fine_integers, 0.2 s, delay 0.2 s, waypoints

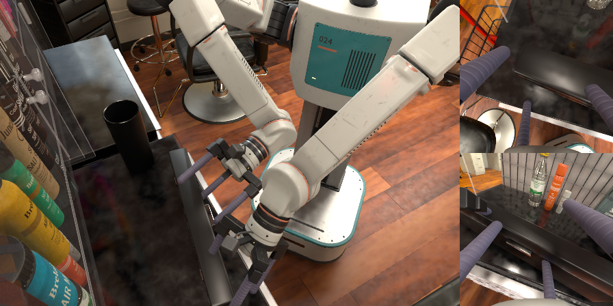R 634 -174 109, 89 -37 -24, 0 -54 84, 116. L 762 -37 62, 67 -19 -72, -21 -98 6, 116. Camera 939 68 707, -58 -31 -76, -45 89 -2
63399,-17414,10860,18843,6352,11647,11600,76180,-3724,6195,27797,-2656,11192,11600

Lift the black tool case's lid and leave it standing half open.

63532,-18099,10687,19376,5465,12416,11600,76394,-3837,4963,27782,-2630,11104,11600
